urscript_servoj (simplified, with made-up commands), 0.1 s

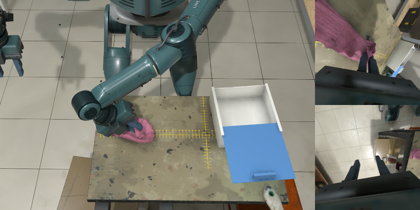R joints 87 87 -72 119 -83 103 -151, 343 -394 160, 1 -1 -100, -7 100 -1, 46. L joints 84 -24 -105 35 -92 115 -105, 456 -33 35, -18 58 -79, -24 76 61, 6. Torso joints 251. Base. Camera 1075 28 994, -59 0 -81, 0 100 0
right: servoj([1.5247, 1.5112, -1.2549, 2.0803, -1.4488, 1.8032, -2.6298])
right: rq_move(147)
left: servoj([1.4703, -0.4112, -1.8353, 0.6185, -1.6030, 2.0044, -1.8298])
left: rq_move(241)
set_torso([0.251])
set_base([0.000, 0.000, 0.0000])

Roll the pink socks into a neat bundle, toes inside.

left: servoj([1.4723, -0.4199, -1.8349, 0.5979, -1.6003, 2.0114, -1.8464])
left: rq_move(180)
set_base([0.000, 0.000, -0.0001])
